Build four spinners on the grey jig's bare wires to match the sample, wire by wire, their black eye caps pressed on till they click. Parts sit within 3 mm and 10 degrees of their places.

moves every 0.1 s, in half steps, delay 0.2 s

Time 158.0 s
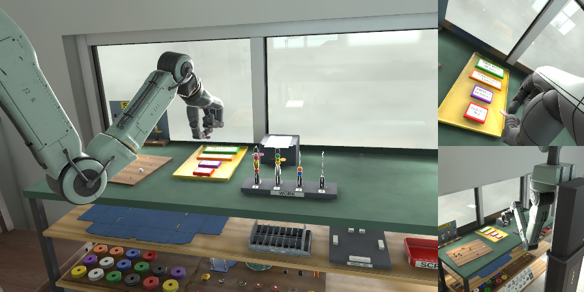C519 R490581505502600505549495587000t522544629i525566631m508553580r487550571e425573426

R598488463500488500500
R598492463499490499500
R598496463499490499500
R598502463501488499500
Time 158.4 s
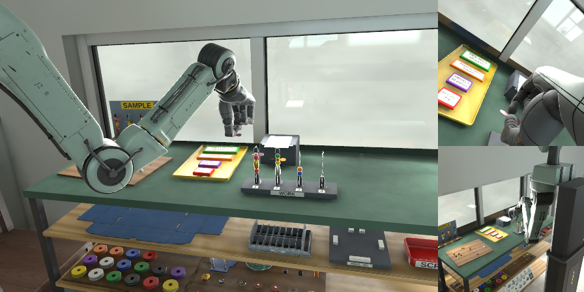C519 R512578496501600504541495591000t522544629i525566631m508553580r487550571e440567427

R598506463501488499500
R597508464499488499500
R593510465499490499500
R587510468501492499500
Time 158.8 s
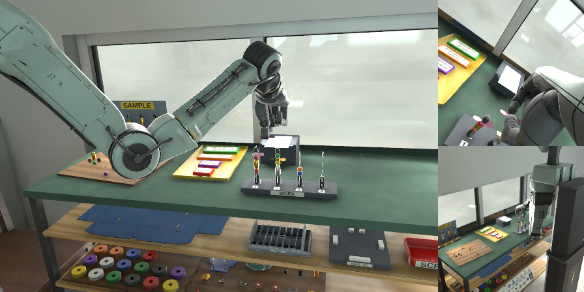C519 R535580488501600504531496595000t522544629i525566631m508553580r487550571e456558426

R566510475
R542510484
R517506492
hold
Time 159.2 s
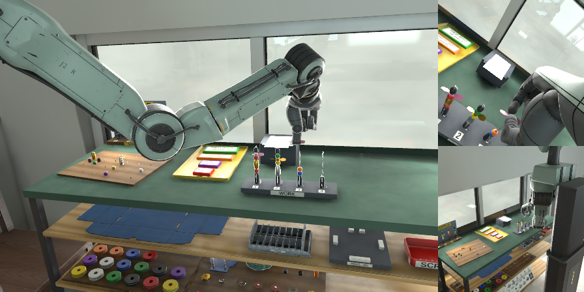C519 R550582482500600505528495596000t522544629i525566631m508553580r487550571e467550425

hold
Rt501503499m500500501r500500501
hold
R499508501
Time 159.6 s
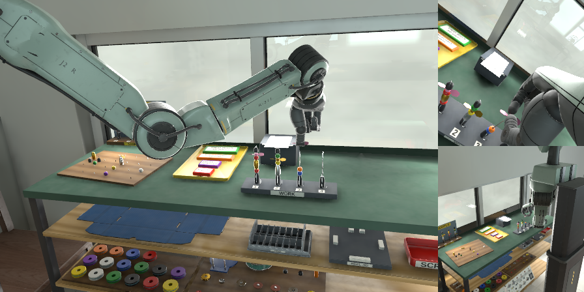C519 R550582482501600505528495596000t522544629i525565631m508553581r487550572e467550425

R497518503i500497499m500500501
R497522503
R499516501
R500512500
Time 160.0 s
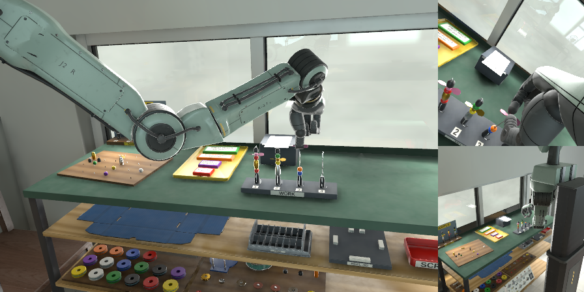C519 R550586483501600505528495596000t523544629i525565631m508553582r487550572e466551425

R500512500
R500520500
R500532500
R500540500
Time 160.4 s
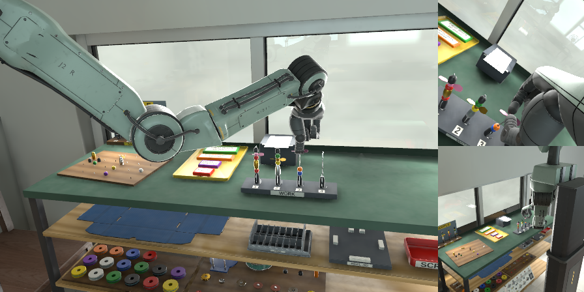C519 R550589483501600505528495596000t523544629i525565631m508553582r487550572e466552424

R500542500
R499534501
R499518501
R500506500t500502499i500499499
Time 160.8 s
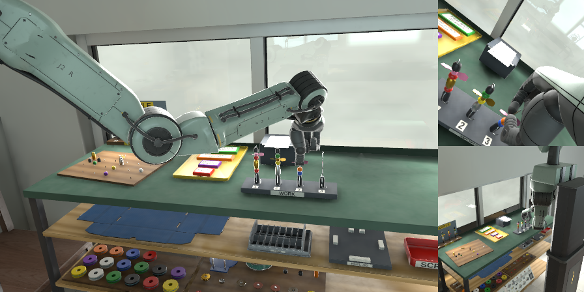C519 R550598483501600505528495596000t523544629i525565631m508553582r487550572e464553424

Rt500501500i500501500
Rt500499500
Ri500501500
Rt500498500i500501500
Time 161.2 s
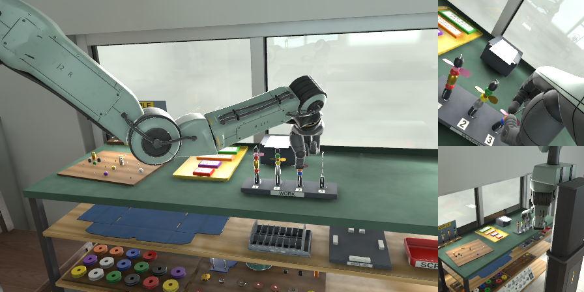C519 R550599483501600505528495596000t522544629i525566631m508553582r487550572e464553424

Rt500498500i499502500
Rt500495500i499507500m500500502r500499502
Rt500495500i499508500m500499504r500499505
Rt500497499m500498505r500499506
